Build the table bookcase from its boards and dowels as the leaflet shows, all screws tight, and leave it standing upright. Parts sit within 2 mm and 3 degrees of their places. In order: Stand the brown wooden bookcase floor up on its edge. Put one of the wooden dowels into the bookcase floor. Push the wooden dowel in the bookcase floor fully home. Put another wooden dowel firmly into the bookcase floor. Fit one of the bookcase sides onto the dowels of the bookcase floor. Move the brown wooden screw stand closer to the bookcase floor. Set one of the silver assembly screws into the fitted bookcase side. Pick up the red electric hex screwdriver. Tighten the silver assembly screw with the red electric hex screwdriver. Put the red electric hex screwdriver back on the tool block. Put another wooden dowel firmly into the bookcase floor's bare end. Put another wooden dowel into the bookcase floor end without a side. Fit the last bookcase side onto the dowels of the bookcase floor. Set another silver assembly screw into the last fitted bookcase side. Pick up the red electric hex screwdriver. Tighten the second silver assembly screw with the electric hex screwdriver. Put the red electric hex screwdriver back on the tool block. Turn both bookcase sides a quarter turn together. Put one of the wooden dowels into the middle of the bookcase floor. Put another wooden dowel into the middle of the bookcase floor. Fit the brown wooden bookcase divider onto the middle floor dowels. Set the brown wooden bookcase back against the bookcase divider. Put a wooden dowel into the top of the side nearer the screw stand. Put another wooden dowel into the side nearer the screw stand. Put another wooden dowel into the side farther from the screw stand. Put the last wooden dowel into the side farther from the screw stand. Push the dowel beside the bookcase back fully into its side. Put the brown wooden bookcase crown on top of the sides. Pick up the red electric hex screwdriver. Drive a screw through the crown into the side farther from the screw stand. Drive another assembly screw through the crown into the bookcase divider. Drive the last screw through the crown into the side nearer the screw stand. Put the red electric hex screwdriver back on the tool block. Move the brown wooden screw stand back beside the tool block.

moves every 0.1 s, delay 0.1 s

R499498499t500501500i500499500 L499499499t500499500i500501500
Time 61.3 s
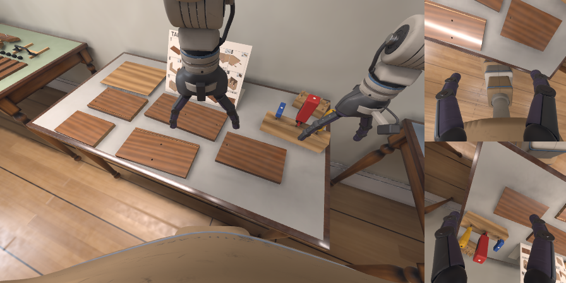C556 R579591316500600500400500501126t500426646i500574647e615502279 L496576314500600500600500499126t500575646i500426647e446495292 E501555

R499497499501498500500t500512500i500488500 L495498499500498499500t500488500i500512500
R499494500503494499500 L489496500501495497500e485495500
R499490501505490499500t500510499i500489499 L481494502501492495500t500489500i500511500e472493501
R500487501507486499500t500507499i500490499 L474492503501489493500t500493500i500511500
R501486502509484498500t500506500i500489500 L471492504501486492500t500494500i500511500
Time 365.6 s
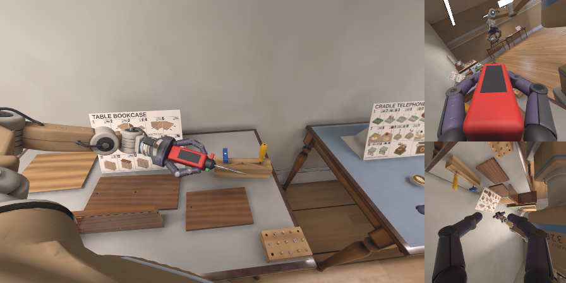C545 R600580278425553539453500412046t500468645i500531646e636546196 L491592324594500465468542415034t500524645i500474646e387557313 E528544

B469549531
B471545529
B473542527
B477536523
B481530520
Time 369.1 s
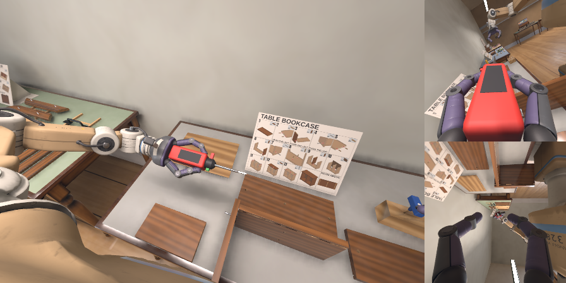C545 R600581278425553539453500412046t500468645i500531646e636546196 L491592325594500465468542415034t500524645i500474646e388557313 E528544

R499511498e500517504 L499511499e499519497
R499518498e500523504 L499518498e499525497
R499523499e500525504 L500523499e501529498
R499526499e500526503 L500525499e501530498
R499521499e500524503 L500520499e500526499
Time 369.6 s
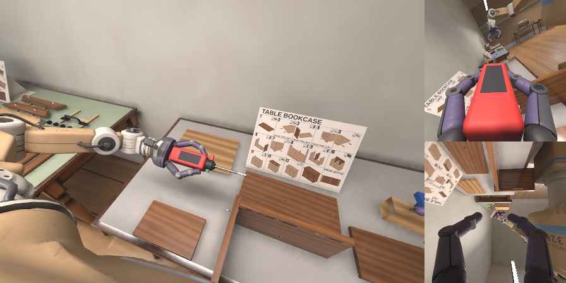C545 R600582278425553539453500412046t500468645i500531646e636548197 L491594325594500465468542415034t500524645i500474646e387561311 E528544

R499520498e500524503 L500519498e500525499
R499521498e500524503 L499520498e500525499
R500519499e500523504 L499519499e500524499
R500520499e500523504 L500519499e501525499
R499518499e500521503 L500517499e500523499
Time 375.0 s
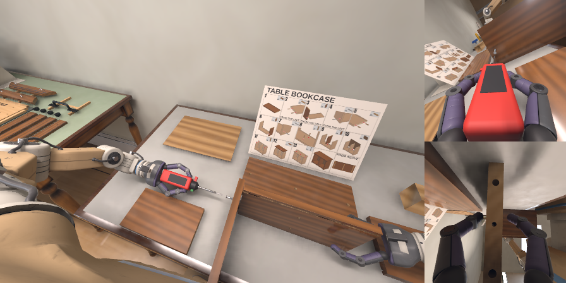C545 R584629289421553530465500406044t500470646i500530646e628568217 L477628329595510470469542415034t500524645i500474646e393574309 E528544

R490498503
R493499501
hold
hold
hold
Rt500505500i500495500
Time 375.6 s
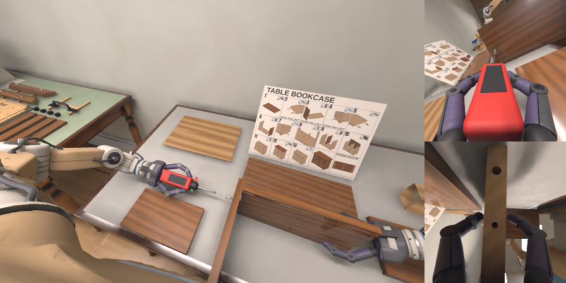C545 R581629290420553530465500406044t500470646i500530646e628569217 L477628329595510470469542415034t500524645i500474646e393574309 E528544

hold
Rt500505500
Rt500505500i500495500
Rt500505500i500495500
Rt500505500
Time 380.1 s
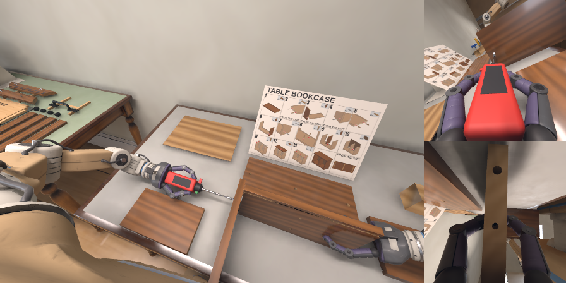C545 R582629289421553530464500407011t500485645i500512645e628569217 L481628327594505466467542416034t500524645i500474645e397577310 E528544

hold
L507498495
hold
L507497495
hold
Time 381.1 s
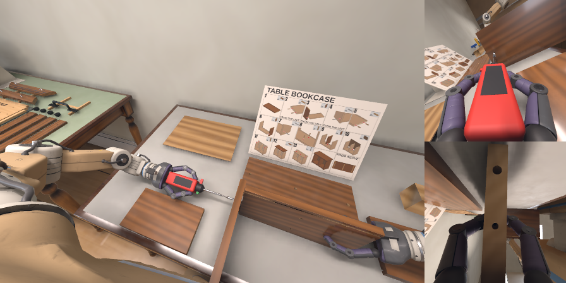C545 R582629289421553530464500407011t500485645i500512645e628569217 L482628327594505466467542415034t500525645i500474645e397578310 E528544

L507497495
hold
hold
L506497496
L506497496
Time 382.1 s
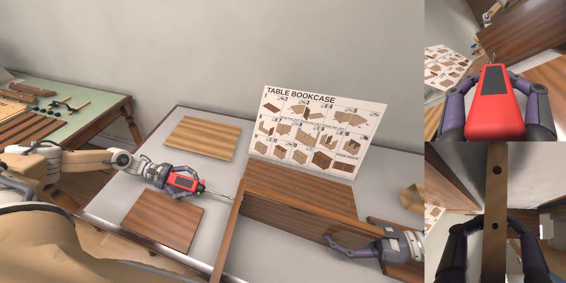C545 R582629289421553530464500407011t500485645i500512645e628569217 L484628326594505466467541415034t500525645i500474645e397578310 E528544

hold
hold
L505498496501500499500
hold
hold
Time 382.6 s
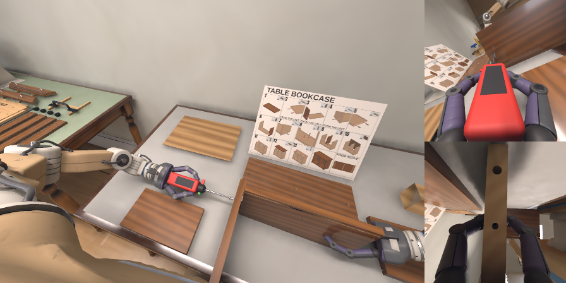C545 R582629289421553530464500407011t500485645i500512645e628569217 L484628326594505466467541415034t500525645i500474645e396578310 E528544

L505497497
L505497497
L506497496
L506497496
L506497496
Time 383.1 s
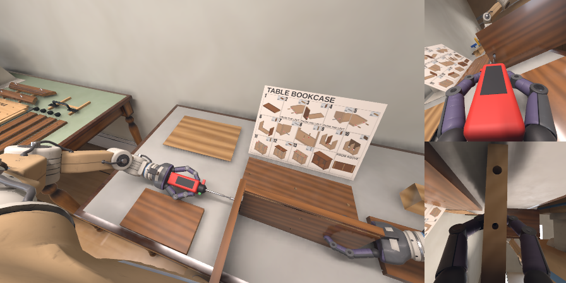C545 R582629289421553530464500407011t500485645i500512645e628569217 L484627326594505466467541415034t500525645i500474645e397578310 E528544

L507497496
hold
hold
L507497496
hold
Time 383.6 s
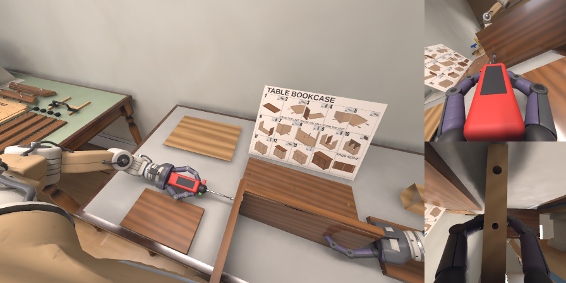C545 R582629289421553530464500407011t500485645i500512645e628569217 L485628326594505466467541415034t500525645i500474645e397578310 E528544

L507497496
L507497496
L507497496
hold
L507497496
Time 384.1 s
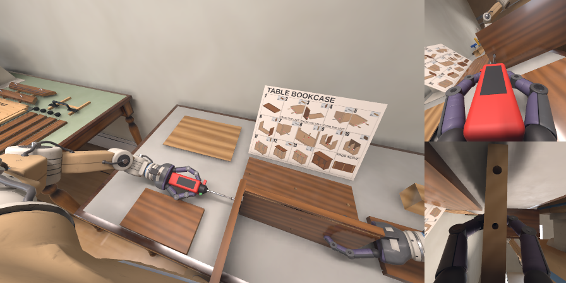C545 R582629289421553530464500407011t500485645i500512645e628569217 L485628326594505466467540415034t500525645i500474645e397578310 E528544

hold
L507497496
hold
L507497496
hold
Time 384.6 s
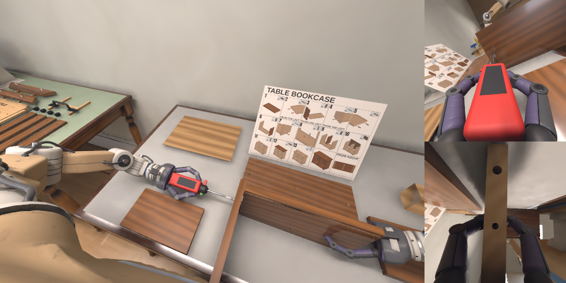C545 R582629289421553530464500407011t500485645i500512645e628569217 L486628325594505466467540414034t500525645i500474645e397578310 E528544

hold
L507497496
hold
hold
L506497496
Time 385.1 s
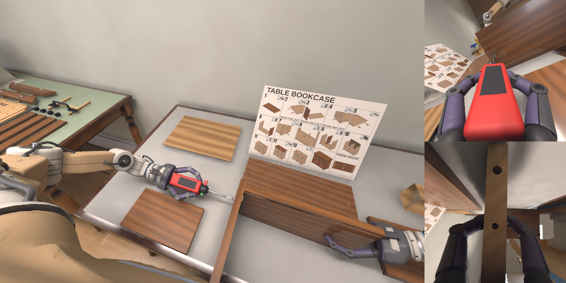C545 R582629289421553530464500407011t500485645i500512645e628569217 L486628325594505466467540414034t500525645i500474645e397579310 E528544

L507497496
hold
hold
L506497496
L507497496
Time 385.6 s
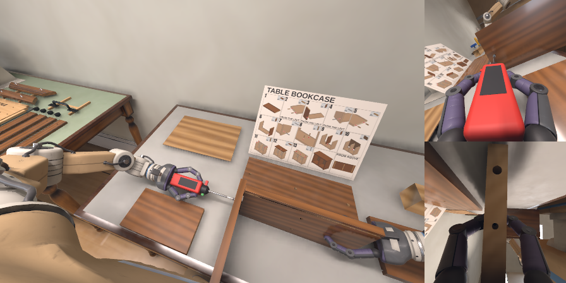C545 R582629289421553530464500407011t500485645i500512645e628569217 L487628325594505466467540414034t500525645i500474645e397579309 E528544

hold
hold
L506497496
L507497496
hold
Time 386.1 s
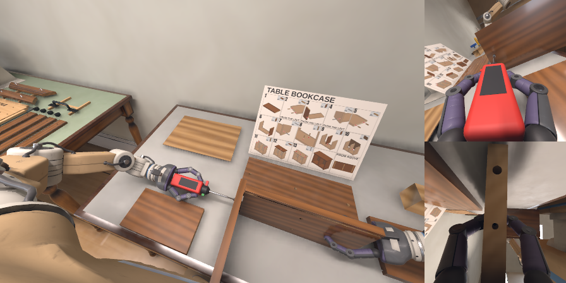C545 R582629289421553530464500407011t500485645i500512645e628569217 L487628325594505466467539414034t500525645i500474645e397579309 E528544

hold
hold
hold
hold
hold
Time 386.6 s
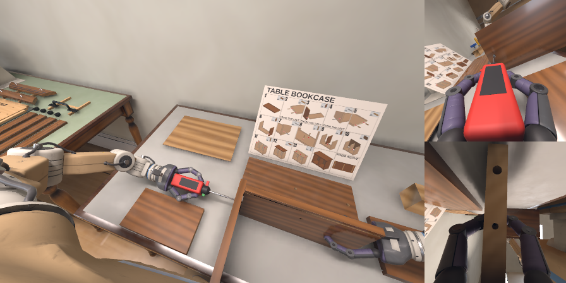C545 R582629289421552530464500407011t500485645i500512645e628569217 L487628325594505466467539414034t500525645i500474645e397579309 E528544

hold
L506497497
L506497496
hold
L506497496
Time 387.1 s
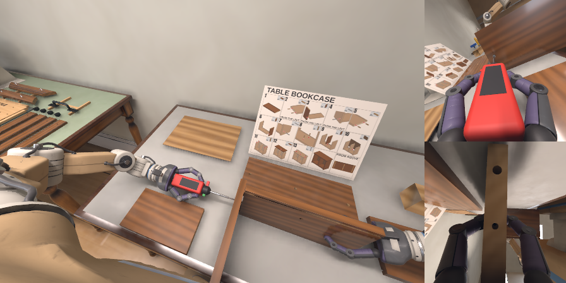C545 R582629289421552530464500407011t500485645i500512645e628569217 L488628324594505466467539414034t500525645i500474645e397579309 E528544

hold
L507497496
hold
hold
L507496496
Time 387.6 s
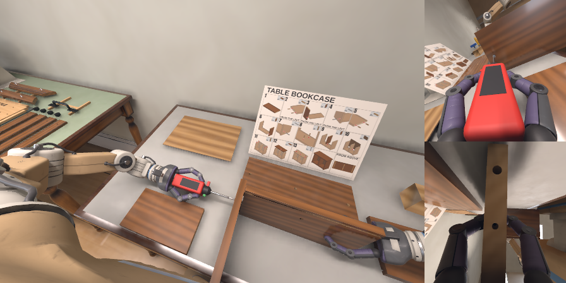C545 R582629289421552530464500407011t500485645i500512645e628569217 L488628324594505466467539414034t500525645i500474645e397579309 E528544

hold
hold
L507497496
hold
hold
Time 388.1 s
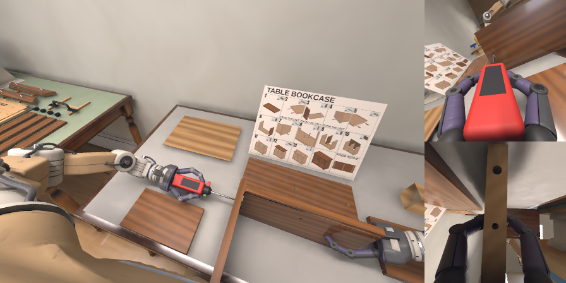C545 R582629289421552530464500407011t500485645i500512645e628569217 L489628324594505466467539414034t500525645i500474645e398579309 E528544

L507497496
hold
hold
hold
L507496496
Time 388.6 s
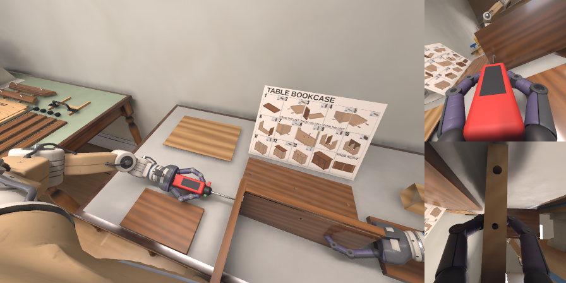C545 R582629289421552530464500407011t500485645i500512645e628569217 L489628324594505466467539414034t500525645i500474645e398580309 E528544

hold
hold
hold
L507497496
hold
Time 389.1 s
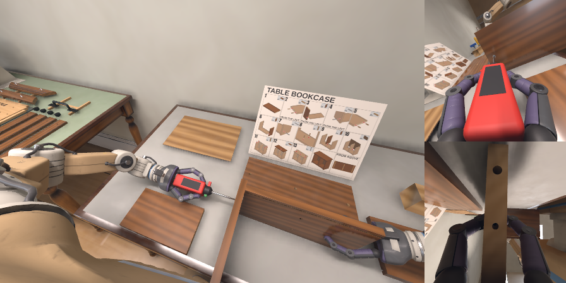C545 R582629289421552531464500407011t500485645i500512645e628569217 L489628324594505466467538414034t500525645i500474645e398580309 E528544

L507497496
hold
hold
L507497496
hold
hold
L508497496
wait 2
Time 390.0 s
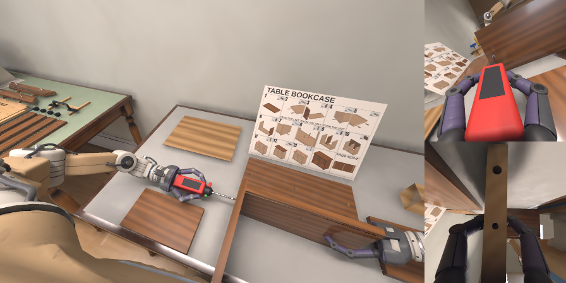C545 R582629289421552531464500407011t500485645i500512645e628569216 L490628324594504466467537413035t500525645i500473645e398580309 E528544

hold
L507496496504501499500
L506496497502501499500
L506497497499500500500
L506497496496500501500
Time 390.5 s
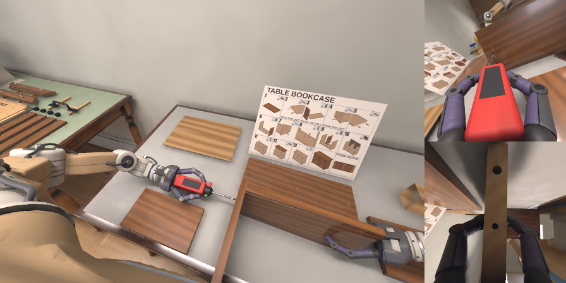C545 R582629289421552531464500407011t500485645i500512645e628569216 L490628324594505466466534412035t500525645i500473645e398580309 E528544

L505496496493501502500
L504497497491501503500
L500497499491500503500
L495497500493500502500
L490497502
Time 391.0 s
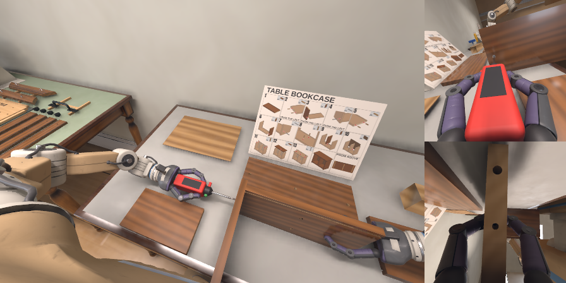C545 R582629290420552530464500407011t500485645i500512645e627569217 L489627324594505465465517408034t500525645i500474646e398580309 E528544

L487498504
L491498502
hold
hold
hold
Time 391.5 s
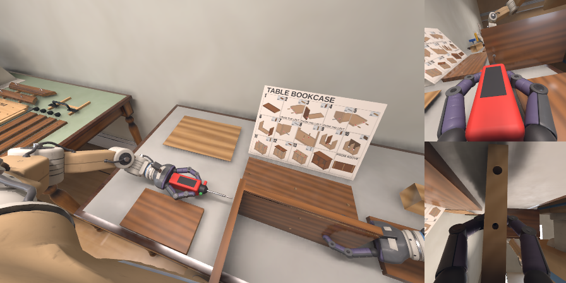C545 R581629290420553530465500406011t500485645i500512645e627569217 L485627325594504465465516408034t500525645i500474646e398579310 E528544

Rt500521490i500470483
Rt500499500i500499500
Rt500498500i500502500
Rt500496500i500504500
Rt500490500i500512500
Rt500483500i500519500
Rt500489500i500514500
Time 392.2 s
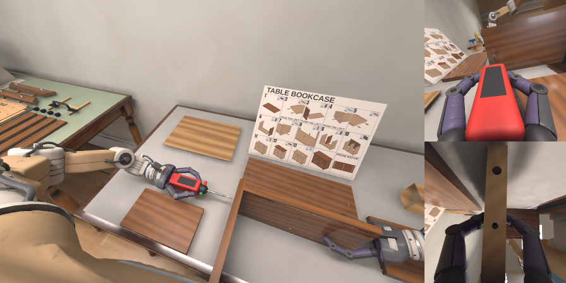C545 R581629290420553530465500406034t500473646i500523646e627569217 L485627325594504465465516408034t500525645i500474646e398579310 E528544

Ri500508500
hold
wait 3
R502496498 L498497500
R507492496 L498495500
R513488494 L497493500
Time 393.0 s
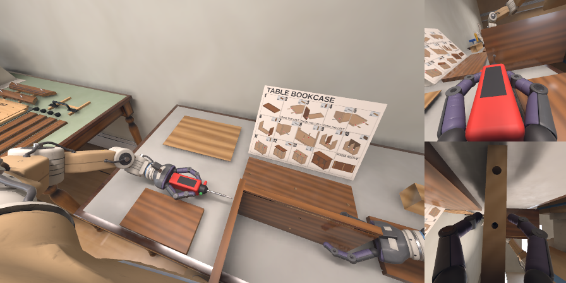C545 R582628289420553530465500406047t500468646i500531646e628568217 L485627326594504465465516408034t500525645i500474646e397579310 E528544

R518486492 L497493500500500501500
R524482490 L496491500
R528480488 L496489500
R531479486 L496488500
R533480486 L495489501
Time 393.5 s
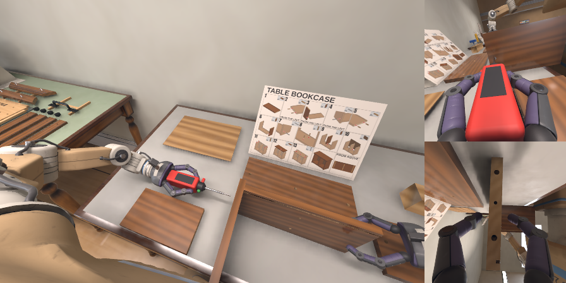C545 R594620285421553530465500406047t500468646i500531646e632560214 L483623326594505465465516408034t500525645i500474646e394576309 E528544

R528484489 L495490501
R520488492e502482508 L497492500
R509493495
R502497497 L499497499
hold
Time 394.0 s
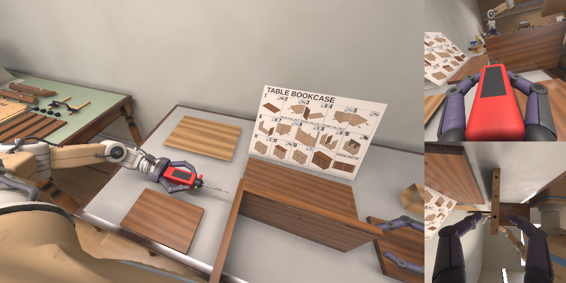C545 R606614281421553530465500406047t500468646i500531646e633553215 L482620327594505465465516408034t500525645i500474646e393574309 E528544

hold
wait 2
R499497499 L500496499
R499493499e499492504 L500492499e503496501
R499486498e499485503 L500485499e505490501
R499479498e499479503 L500479499e505484501
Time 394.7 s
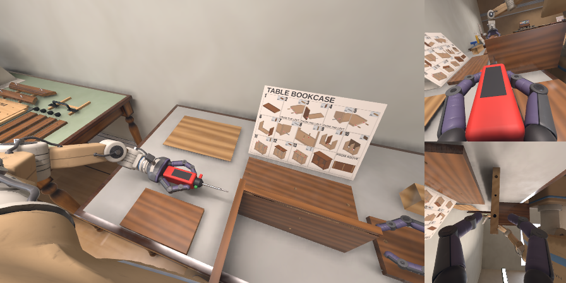C545 R606614281421553530465500406047t500468646i500531646e633552215 L482620327594505465465516408034t500525645i500474646e393574308 E528544

R499475498e499475503 L500474499e503481500
R499471499e500473502 L500470499e501479500
R500472499e500474502 L500471498e501479500
R500474499e499475502 L499473498e502480500
R499476499e499476503 L500475498e503480501
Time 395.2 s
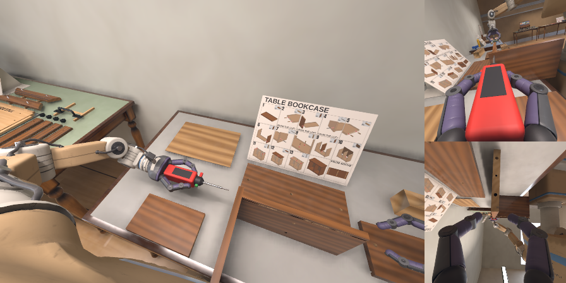C545 R606613281421553530465500406047t500468646i500531646e633550216 L482618328594505465465516408034t500525645i500474646e394575308 E528544

R499476498e499477503 L500476499e503480502
R499477499e499477503 L500477499e504480502
R499477499e499476503 L499476499e504480502
R499477498e499476503 L500476498e504480502
R499475498e499476503 L500475498e503479502
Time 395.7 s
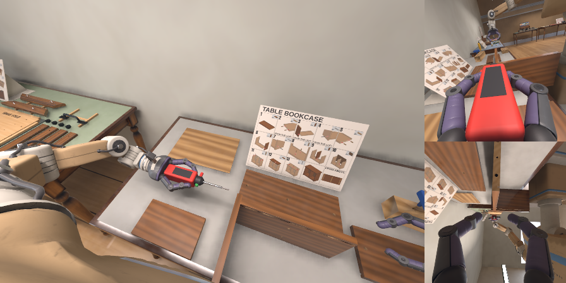C545 R606613282421553530465500406047t500468646i500531646e633549216 L482618328594505465465516408034t500525645i500474646e395577308 E528544

R499477499e499477503 L500476499e504480502
R499481499e499478504 L499479499e506481503
R499486499e498483505 L500486498e507485504
Re499492504 L500493498e505495503
Le502501502
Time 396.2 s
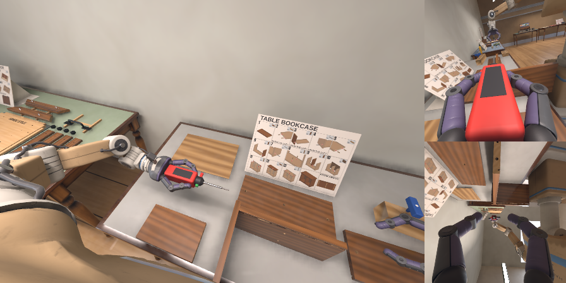C545 R606615282421553530465500406047t500468646i500531646e633551217 L482621328594505465465516408034t500525645i500474646e397580309 E528544

hold
R500497498
hold
hold
B501495497
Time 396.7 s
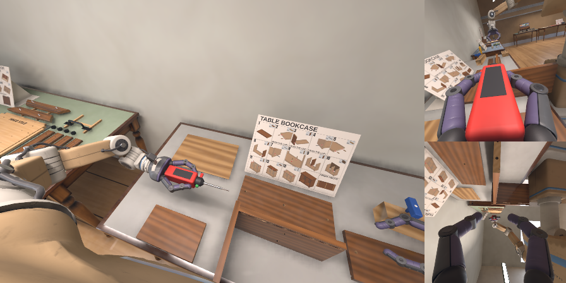C545 R606614282421553530465500406047t500468646i500531646e633551216 L482620328594505465465516408034t500525645i500474646e397580309 E528544

B504485491
B507473483
B510462477
B512453472
B514444466
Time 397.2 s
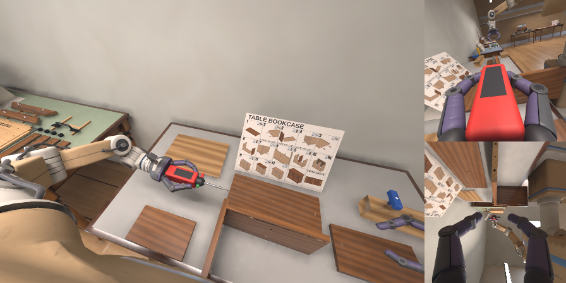C545 R608614282421553530465500406047t500468646i500531646e637551214 L484620328594504465465516408034t500525645i500474646e403580309 E528544

B514440463
B515437461
B515436461
B515438463
B514443465
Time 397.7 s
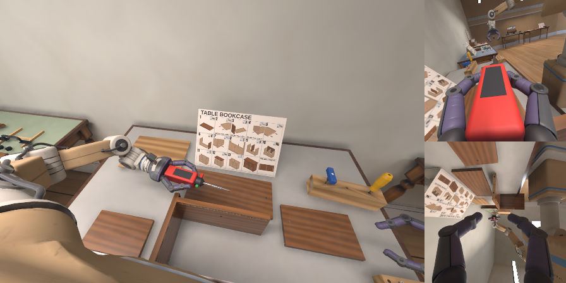C545 R607614282421553530465500406047t500468646i500531646e637551213 L482620328594505465465516408034t500525645i500474646e401580309 E528544

B512451470
B510458475
B508470482
B505481488
B502491494
